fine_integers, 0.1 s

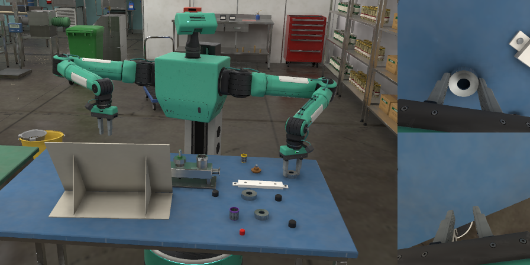R 422 -271 971, 0 1 -100, 0 -100 -1, 33. L 276 548 858, 0 -1 -100, 63 -78 1, 49. Base. Camera 1953 748 1634, -88 -33 -34, -36 93 2
42212,-27117,97122,-31356,-2,-35,3290,27617,54806,85780,29559,10472,14,4883,0,0,0

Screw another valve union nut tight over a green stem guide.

42194,-27107,97135,-31356,-3,-34,3290,28081,53955,87593,29522,10597,8,3435,1,-4,2
